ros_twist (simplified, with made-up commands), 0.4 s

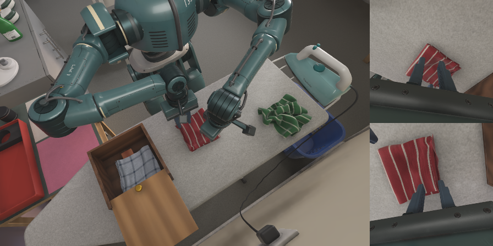R 365 -123 173, 15 -1 -99, -10 -100 -1, 28. L 465 -59 206, -12 6 -99, 27 -96 -9, 27. Base. Camera 660 -255 813, -40 19 -90, 52 85 -6

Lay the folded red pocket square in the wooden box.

right_twist: {linear: {x: 0.071, y: 0.021, z: 0.001}, angular: {x: 0.13, y: 0.14, z: -1.19}}
right_gripper: {position: 0.045}
left_twist: {linear: {x: 0.071, y: 0.234, z: 0.119}, angular: {x: 0.27, y: -0.26, z: 1.22}}
left_gripper: {position: 0.030}
cmd_vel: {linear: {x: 0.000, y: 0.000}, angular: {z: 0.000}}
